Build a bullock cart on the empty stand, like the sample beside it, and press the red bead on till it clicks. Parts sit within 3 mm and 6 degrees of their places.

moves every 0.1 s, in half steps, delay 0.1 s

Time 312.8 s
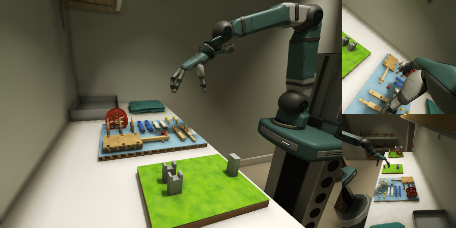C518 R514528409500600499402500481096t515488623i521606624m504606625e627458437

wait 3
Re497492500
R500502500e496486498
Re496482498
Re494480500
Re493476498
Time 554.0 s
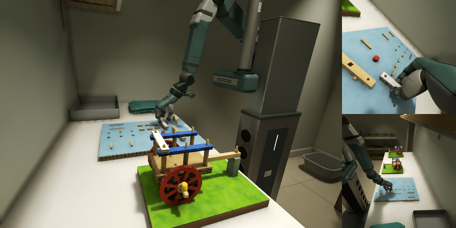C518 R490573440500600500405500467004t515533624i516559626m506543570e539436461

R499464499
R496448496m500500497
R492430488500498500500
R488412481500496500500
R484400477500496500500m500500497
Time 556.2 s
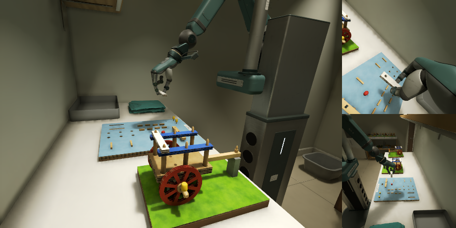C518 R488533420500600500407500463004t515533624i516559626m506545562e568414452

B441500494
B435500494
B431501494
B429501493
B429501494
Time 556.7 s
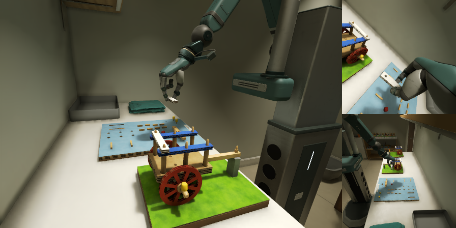C518 R499533391500600500406500466004t515533624i516559626m506545562e580414421

B429500495
B431500495
B435500494
B439500494
B445500495
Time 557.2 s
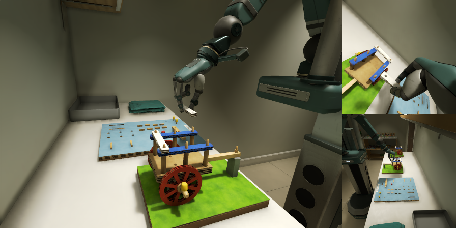C518 R510533360500600500405500467004t515533624i516559626m506545562e591414388

B452500495
B460500496
B469500497
B479500498
B489500499
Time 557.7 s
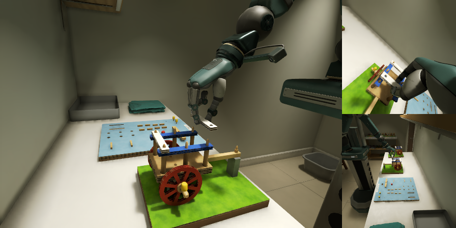C518 R516533341500600500405500469004t515533624i516559626m506545562e597414372

hold
hold
hold
hold
R498498504 B500500500
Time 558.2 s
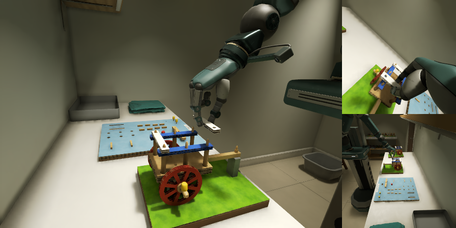C518 R516533339500600500405500469004t515533624i516559626m506545562e597414370

R495498513501500501500
R494502517
R494510517503500500500
R495514513
R497514506
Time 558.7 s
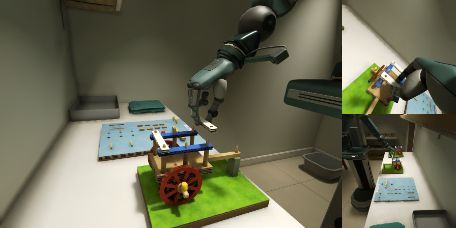C518 R515535343499600502405500469004t515533624i516559626m506545562e596415370

R500510503
R501508501
hold
hold
hold
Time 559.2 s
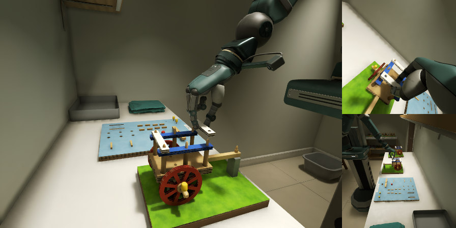C518 R515537343499600502405500469004t515533624i516559626m506545562e595415370

R500502500
R499506499
R499510499
R500512500
R500512500
R500512500
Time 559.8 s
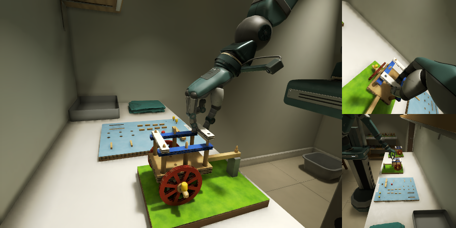C518 R515539343499600502405500469004t515533624i516559626m506545562e593417369

R500510500
hold
R501500501
hold
hold
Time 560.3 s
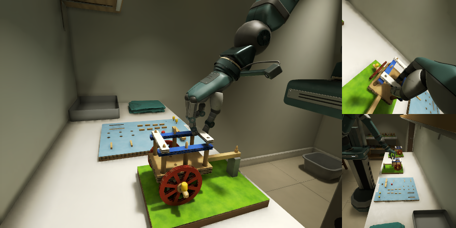C518 R515541343499600502405500469004t515533624i516559626m506545562e592417369

R500502500
R501506501
R501508501
R501510501
R500508500
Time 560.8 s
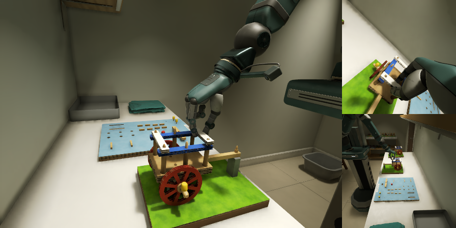C518 R515542343499600502405500469004t515533624i516559626m506545562e591418369

R500506500
hold
hold
hold
Rt500504499i501495498
Rt500501500i500499500
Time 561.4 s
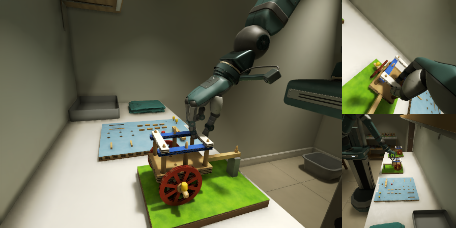C518 R515543343499600502405500469005t515533624i516559626m506545562e591419369

Rt500498500i500502500
Rt500496500i499504500
Rt500496500i499504500
Ri499505500m500500501
Rt501500500m500499505
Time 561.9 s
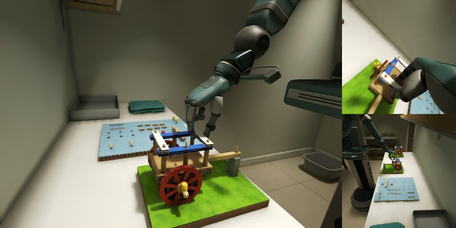C518 R515543343499600502405500469011t515528624i515564626m506545562e591419369

Rt500501500m500497506
R501496501i500500499m500499507
R501490501t499500500m500500504
R504480502t500499500m500500503
R507468502m500500502
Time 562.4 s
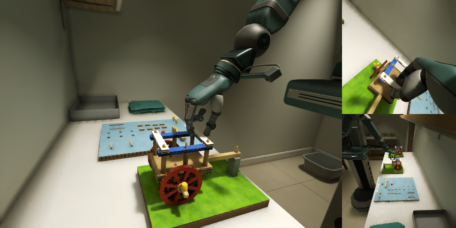C518 R515541343499600502405500469011t515529624i515566625m507543570e592417369

R522470507m500500502
R542484513m500500502
R552500518
R545510513m500501502
R531516510
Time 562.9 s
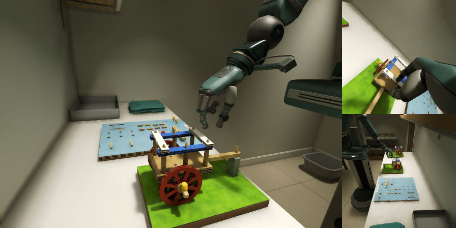C518 R525538346499600502405500469011t515528624i515566625m507542573e599413371

R520520507
R513516505
hold
hold
hold
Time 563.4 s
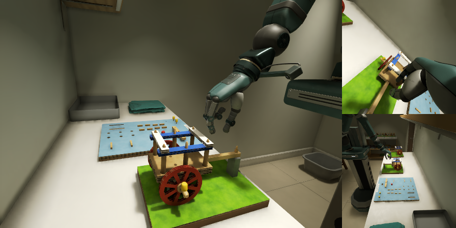C518 R528541347499600502405500469012t515528624i515566625m507543574e598413371

B503500500
B510500501
B521500502
B533500504
B544500506
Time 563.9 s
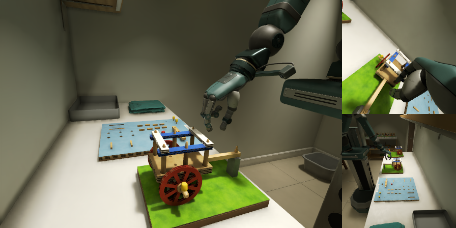C518 R525541354499600502405500469012t515528624i515566625m507543574e596413379

B553500507
B560500507
B565501508
B567501508
B568501507
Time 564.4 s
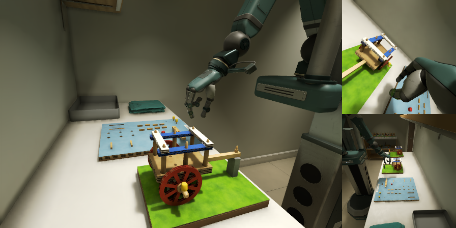C518 R517541378499600502406500466012t515528624i515566625m507543574e588413401

B567500506
B564500507
B559500507
B551500507
B542500505
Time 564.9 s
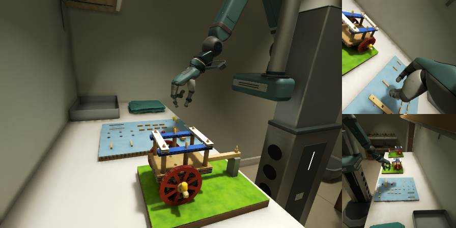C518 R507541407499600502407500464012t515528624i515566625m507543574e577413432

B532500504
B521500503
B510500501
hold
hold
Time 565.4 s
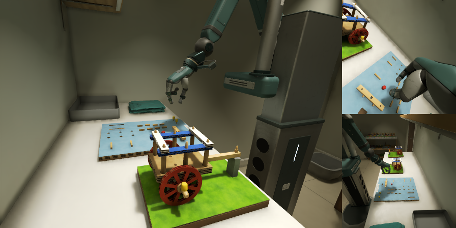C518 R503541417499600502407500463012t515528624i515566625m507543574e572413445

hold
hold
hold
hold
R503508500
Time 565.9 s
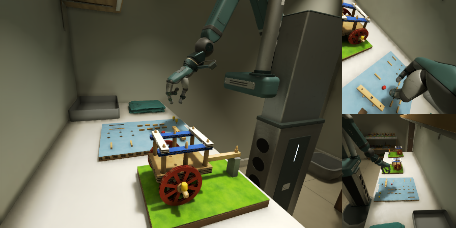C518 R503541417499600502407500463012t515528624i515566625m507543574e572413445

R508518500499500501500
R514534501497502503500
R517548501497502503500
R517566501496504504500
R517576501494504505500
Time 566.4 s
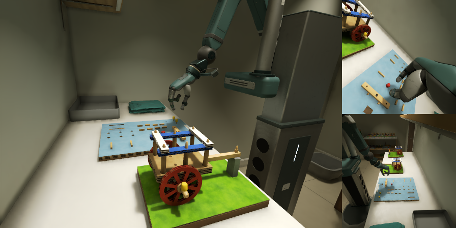C518 R505549417497600500407498464012t515528624i515566625m507543574e568416444

R513572502494504505500
R507560502496504504500
R503542500
R500528500
R500516500
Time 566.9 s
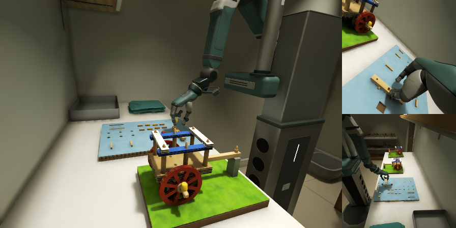C518 R507565417494600496406493467012t515528624i515566625m507543574e554429438

R500508500
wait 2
R501500501
hold
R500502500
R501512499
R503520500499502501500
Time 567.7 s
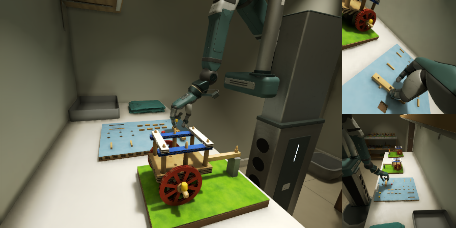C518 R507567417494600496406493467012t515528624i515566625m507543574e553430438

R501524501
R500524500
R500520500500500500500
R500514500
R500508500
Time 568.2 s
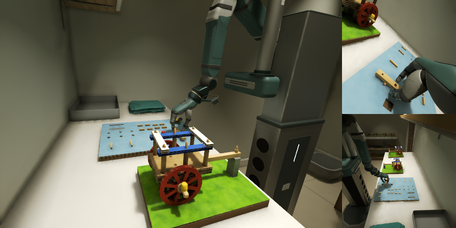C518 R508573417494600496406493468012t515528624i515566625m507543574e549435437

R500506500
hold
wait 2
Rt500504500i500496500
hold
Rt500504500
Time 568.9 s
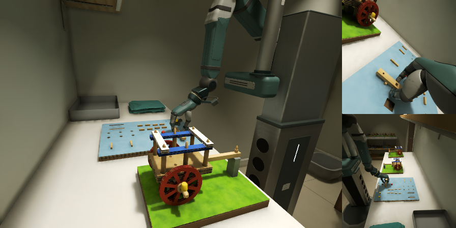C518 R507574417494600496406493468009t515530624i515564625m507543574e548436436

Rt500504500i501496500
Rt500504500
Rt500499500i500498500
Rt500503499i500497499
Rt501507498i501493498m500500497
R500498500
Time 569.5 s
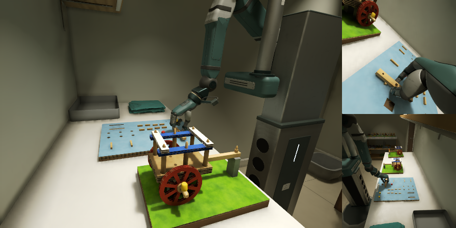C518 R507574417494600496406493468005t515533624i516561625m507543574e548436436

R500494500t500508498i501493498m500500497
R501486501m500500497
R503478500m500500497
R504464499m500500497
R510450499500498500500
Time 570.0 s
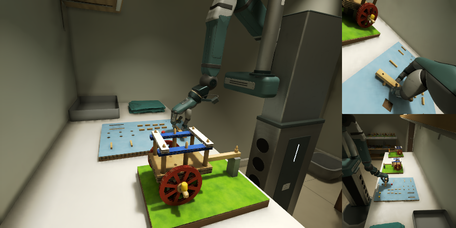C518 R508570417494600496406493468003t515534624i516560625m507544569e551432437

R524432497t501508498m500500497
R541418495500496500500
R547418495500494500500m500500497
R543432496500494500500
R533452497m500501498
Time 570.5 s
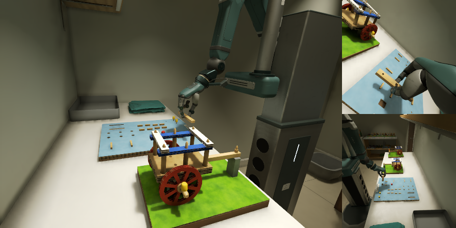C518 R516552416494600495407492465003t515534624i516560625m507544565e569415442

R523468498
R514482498500498500500
hold
hold
hold
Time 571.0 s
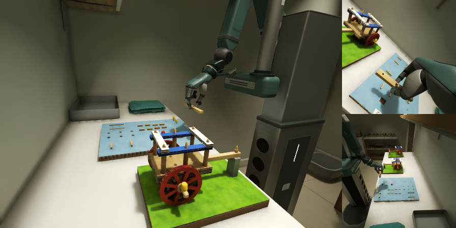C518 R520546416493600495407492463004t515534624i516560625m507545563e575412444

hold
hold
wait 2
B497500500
B489500499
R500500497 B477500498
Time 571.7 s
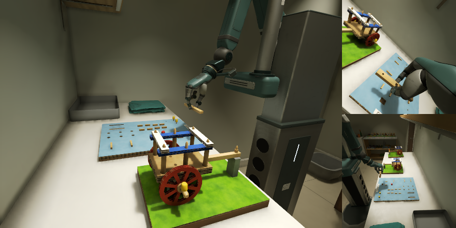C518 R520546416494600495407492463004t515534624i516560625m507545563e575412443

B465500496
B455500494
B446500493
B439501492
B434501491
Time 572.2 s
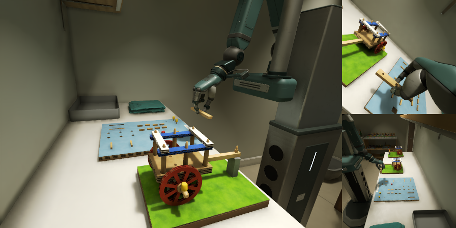C518 R527546399494600495407492464004t515534624i516560625m507545563e581412426

B433501493
Rt502507498m500501499 B434500494
B436500494
B441501493
B448501493
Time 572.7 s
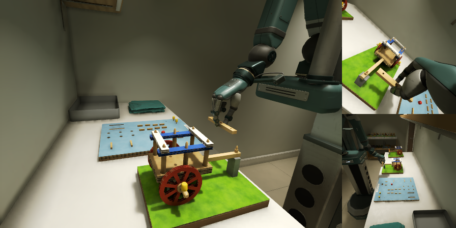C518 R537546369493600495406492467004t516534624i516560625m507545563e593412394

B458500496
B469500498
B481500498
hold
hold
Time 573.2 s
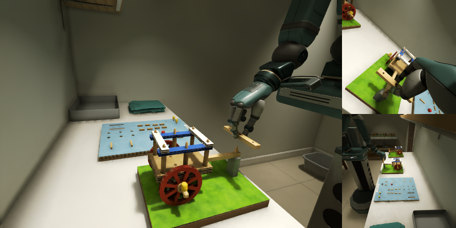C518 R543546351493600496405492468004t516534624i516560625m507546563e599412376

R500500503 B500500500
R498504504500502497500
R500506506
R498510507500502497500
R498514507500502497500
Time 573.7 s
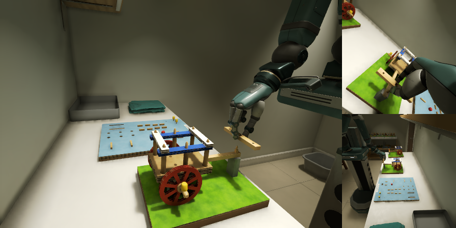C518 R543546352495600496405494469004t516534624i516560625m507546563e598412376

R500512503500502497500
R500508500
hold
hold
hold
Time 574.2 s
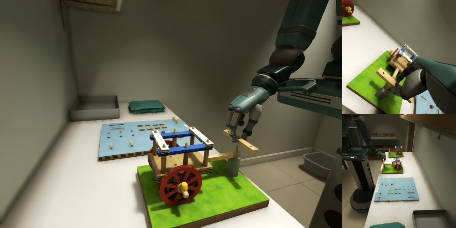C518 R543549352496600496405495471004t516534624i516560625m507546563e596414375

R501504499506494500500
R501506499508490500500
R501510499506492500500
R501512499
R500514500
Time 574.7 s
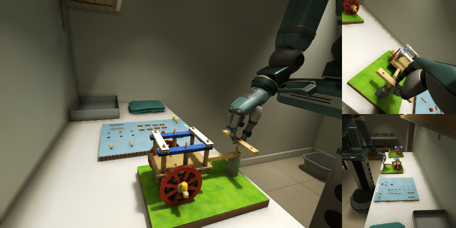C518 R543551352496600500406496466004t516534624i516560625m507546563e594415374

R500514500
hold
hold
R500500500t500507498
hold
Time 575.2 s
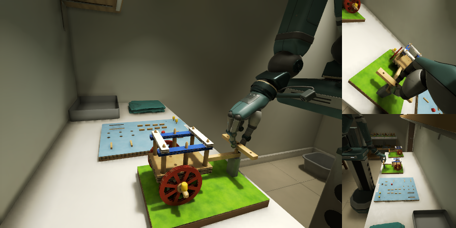C518 R543553352496600500406496466004t516534624i516560625m507546563e593416374

hold
R499506501
R500512503501500499500
R500514503
R499512501
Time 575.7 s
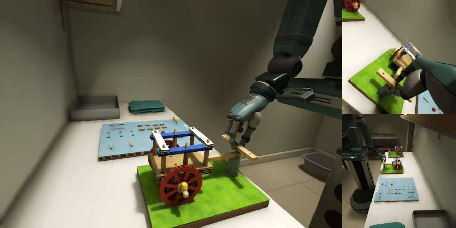C518 R543554353497600500406497466004t516534624i516560625m507546563e591417373

R499510501
R501508501
hold
hold
hold
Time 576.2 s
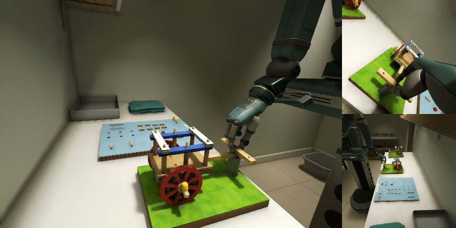C518 R543556353497600500406497466004t516534624i516560625m507546563e589419373

Rt500504499i501497499
Rt500499500i500499500
Rt500498500i500502500
Rt500496500i499504500
Ri500503500
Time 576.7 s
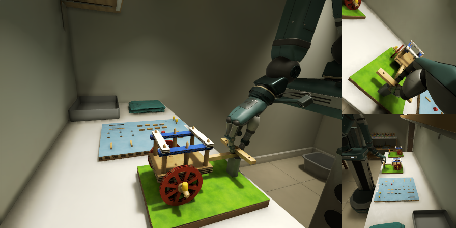C518 R543556353497600500406497466006t516532624i516561625m507546563e589419373

hold
Ri500501500
hold
R499494501
R499482501
R490472509500504500500t500499500m500499504
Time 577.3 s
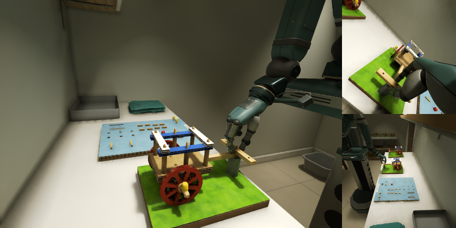C518 R543556353497600500406497466011t516529624i515565625m507546563e590418373

R473468524500508500500m499499506
R453476543500516500500
R435490565500522500500m500498505
R424502580500524500500m500499504
R425508590501526499500m500500505
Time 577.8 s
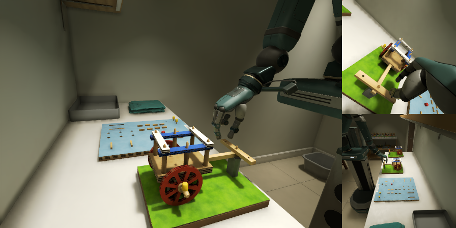C518 R534550361497600500403497476011t516529624i515565625m506544569e592416379

R432510595501526499500m500500502
R439512599500526500500m500500502
R443514604500524500500m500500502
R446512606500524500500
R453512608500524500500
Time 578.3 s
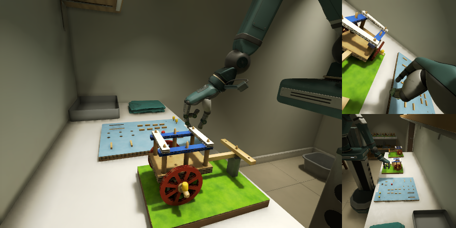C518 R515553387499600500400499500011t516529624i515565625m506543574e582422392

R460512610500524500500
R465512613500522500500
R469510615500522500500
R475510615500522500500
R481510615501522501500
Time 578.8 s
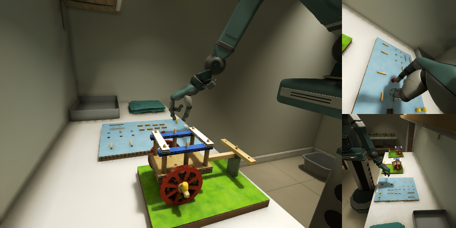C518 R505556415500600500402500522011t516529624i515565625m506543574e577429405

R486512615500520500500
R490510617500520500500
R496510617500520500500
R502510618500520500500
R505512606500518500500
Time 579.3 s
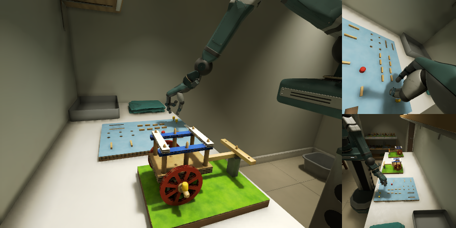C518 R502559445500600500408500540011t516529624i515565625m506543574e576435418

R506514589500516500500
R507518564500510500500
R507522537501506501500
R505518517
R503512506
